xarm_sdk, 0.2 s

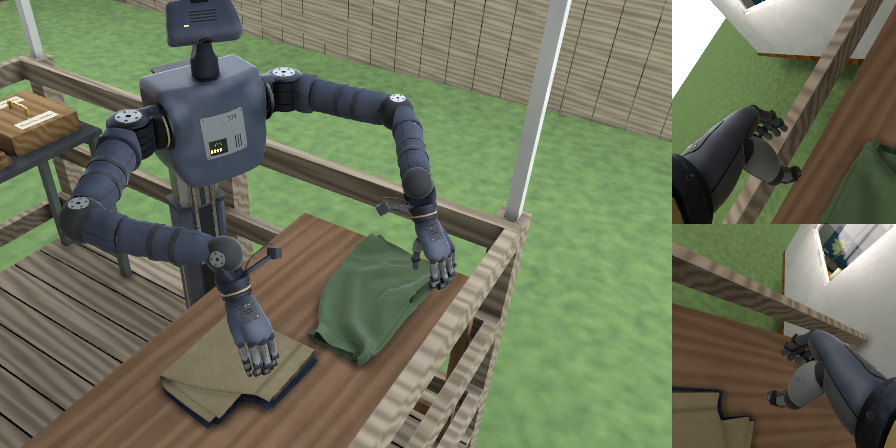R 666 -258 272, -9 1 -100, 99 -7 -9, 60, tips 15 9 125, 21 84 125, 4 84 126, -13 84 122, -28 87 109. L 698 184 270, -9 2 -100, -98 18 9, 60, tips 15 -9 125, 21 -84 126, 4 -84 125, -13 -85 122, -28 -87 109. Base. Camera 1426 -682 1224, -63 51 -59, 62 78 2
right.set_servo_cartesian([665.5, -257.6, 272.4, -174.9, 0.1, 85.8])
right.set_gripper_position(528)
right.move_thumb(15.0, 9.3, 124.6)
right.move_index(21.3, 84.2, 125.3)
right.move_middle(3.8, 83.8, 125.7)
right.move_ring(-12.5, 84.4, 121.9)
right.move_little(-27.7, 86.9, 109.3)
left.set_servo_cartesian([697.7, 183.6, 269.5, 175.0, 0.0, -100.3])
left.set_gripper_position(527)
left.move_thumb(14.8, -9.4, 124.6)
left.move_index(21.4, -84.0, 125.6)
left.move_middle(4.3, -83.9, 125.3)
left.move_ring(-12.9, -84.7, 121.6)
left.move_little(-27.8, -87.0, 109.5)
base.move(0.0, 0.0, 0.0)

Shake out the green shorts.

right.set_gripper_position(533)
right.move_index(21.3, 83.8, 125.3)
right.move_middle(3.8, 83.5, 125.8)
right.move_ring(-12.5, 84.0, 121.9)
right.move_little(-27.6, 86.0, 109.4)
left.set_gripper_position(530)
left.move_thumb(15.0, -9.8, 124.5)
left.move_index(21.4, -83.6, 125.6)
left.move_middle(4.3, -84.1, 125.4)
left.move_ring(-12.9, -84.3, 121.6)
left.move_little(-27.8, -86.4, 109.5)
base.move(0.0, 0.0, -0.3)
